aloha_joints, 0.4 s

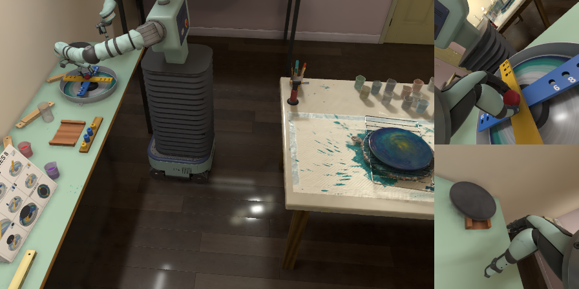R joints 111 42 -115 112 -137 92 -67, 475 -140 164, 0 1 -100, 71 -70 0, 81, tips 13 -10 103, 18 89 104, 3 90 105. L joints 72 35 -71 56 152 -125 -86, 486 174 77, 0 -1 -100, 96 28 0, 29, tips 13 -18 104, 18 -61 105, 3 -59 105. Torso joints 282. Base. Camera -535 1916 1376, 10 -70 -71, -99 -14 0
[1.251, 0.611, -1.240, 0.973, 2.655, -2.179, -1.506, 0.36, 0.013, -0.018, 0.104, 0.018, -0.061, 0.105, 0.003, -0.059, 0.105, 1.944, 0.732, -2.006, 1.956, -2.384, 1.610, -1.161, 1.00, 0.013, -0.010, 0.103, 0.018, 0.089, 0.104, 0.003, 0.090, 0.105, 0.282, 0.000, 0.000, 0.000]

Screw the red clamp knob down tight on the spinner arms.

[1.283, 0.567, -1.282, 0.938, 2.673, -2.286, -1.574, 0.45, 0.012, -0.015, 0.104, 0.018, -0.065, 0.105, 0.003, -0.063, 0.105, 1.942, 0.733, -2.006, 1.955, -2.385, 1.608, -1.162, 1.00, 0.013, -0.010, 0.103, 0.018, 0.089, 0.104, 0.003, 0.090, 0.105, 0.282, 0.000, 0.000, 0.000]
